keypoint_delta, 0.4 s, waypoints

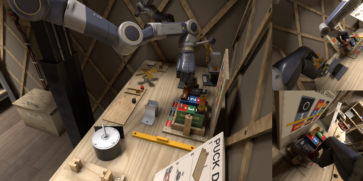R 205 441 663, -1 100 0, -16 0 -99, 10, tips 16 30 124, 15 64 125, 7 45 63, -10 43 56, -22 41 51. L 167 314 981, 36 85 -37, -59 52 61, 31, tips 15 -15 125, 15 -78 125, 6 -43 74, -10 -41 66, -22 -39 59. Base. Camera 574, -3 57 82, 100 5 0

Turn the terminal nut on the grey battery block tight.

R502499500494499496504499504t500499500i500501500r500500500l500500500 L500500500503498498497503503t500501500i500500500m500499499r500500499l500500499 B500500500
